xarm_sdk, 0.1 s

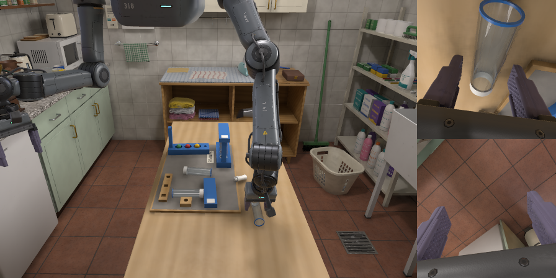R 475 -299 244, 8 12 -99, 94 -34 4, 94. L 310 420 28, -40 -8 -91, 18 -98 1, 57. Base. Camera 1124 403 687, -88 -16 -45, -19 98 0
right.set_servo_cartesian([474.6, -299.3, 244.1, 177.8, -8.3, 70.4])
right.set_gripper_position(850)
left.set_servo_cartesian([310.4, 419.8, 28.2, 179.7, 23.8, 10.2])
left.set_gripper_position(511)
base.move(0.0, 0.0, 0.0)

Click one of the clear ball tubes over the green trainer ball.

right.set_servo_cartesian([474.7, -299.3, 244.1, 177.8, -8.3, 70.4])
left.set_servo_cartesian([309.6, 419.9, 20.7, 180.2, 23.8, 10.5])
base.move(0.0, -0.1, 0.0)
